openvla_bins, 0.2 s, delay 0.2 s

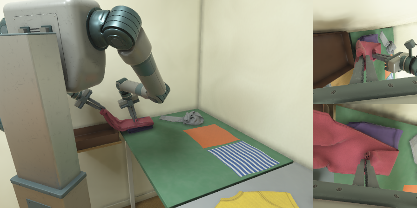R -143 105 1409, 25 88 41, 88 -38 27, 5. L -349 31 1366, 73 49 48, 57 -82 -2, 7. Base. Camera 1414, -3 -94 -33

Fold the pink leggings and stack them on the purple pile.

126 127 127 125 125 137 41 128 128 128 128 128 128 16 128 128 128
